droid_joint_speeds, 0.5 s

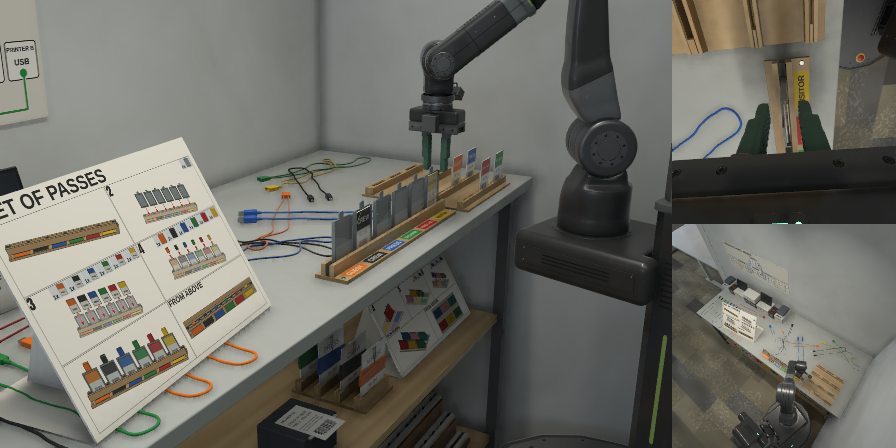R joints -45 17 111 1 52 118, 337 187 1013, -1 1 -100, -96 -27 1, 28. Torso joints 493. Base. Camera -723 1481 1413, 69 -65 -31, -69 -73 0

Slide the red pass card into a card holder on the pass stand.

[0.26, -0.21, 0.11, -0.01, 0.02, -0.31, 0.75, 0.000, 0.000, 0.000, 0.000]
